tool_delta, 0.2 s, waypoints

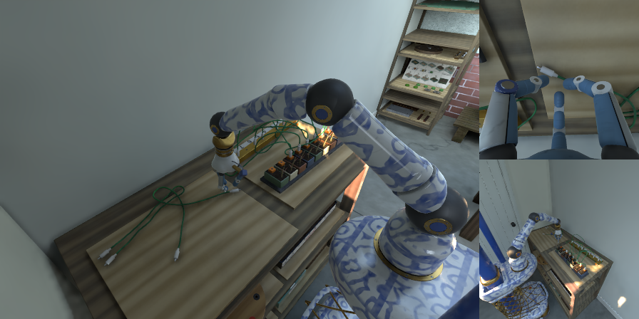R -64 645 658, 0 100 1, -98 0 -19, 23, tips 0 -26 144, 14 8 142, -14 8 142. Base. Camera 1537, -2 63 78, 100 3 0

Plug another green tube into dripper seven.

R500501498500500500526t500494503i514508505m486508505 B500500500
